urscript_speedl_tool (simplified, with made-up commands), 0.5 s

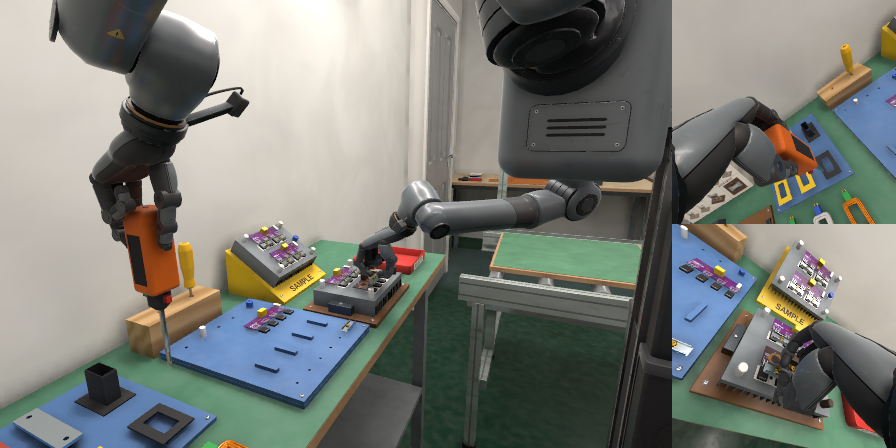R 87 350 881, -1 100 -1, -79 0 61, 1, tips 17 32 107, 25 57 109, 6 44 68, -13 40 60. L -235 124 468, 3 100 0, 89 -3 -45, 35, tips 15 -21 123, 26 -71 124, 6 -73 124, -14 -43 57. Base. Camera 414, -1 24 97, 100 2 0

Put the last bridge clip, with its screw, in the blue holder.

right: speedl(in_tool([0.171, -0.028, -0.023, 0.00, 0.00, 0.00]), a=5)
right: rq_move(255)
right: set_thumb([0.000, 0.000, 0.000])
right: set_index([0.000, 0.000, 0.000])
right: set_middle([0.000, 0.000, -0.004])
right: set_ring([0.000, 0.002, -0.002])
left: speedl(in_tool([0.000, 0.000, 0.000, 0.00, 0.00, 0.00]), a=5)
left: rq_move(202)
left: set_thumb([0.000, 0.000, 0.000])
left: set_index([0.000, 0.000, 0.000])
left: set_middle([0.000, 0.000, 0.000])
left: set_ring([0.000, 0.000, 0.000])
set_base([0.000, 0.000, 0.000])
